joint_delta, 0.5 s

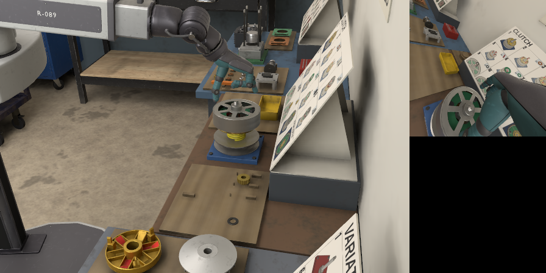R joints 6 83 59 18 -50 -32, 682 -12 174, 0 -1 -100, 95 31 0, 64, tips 15 -9 122, 15 103 118, 6 37 88, -9 32 79, -18 32 70. Torso joints 702. Base. Camera 606 -1083 660, -1 87 -50, 100 -1 -4

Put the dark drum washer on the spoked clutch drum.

R543491505534493437476t500514500i501474487m500500499r500500499l500500501 B500500500
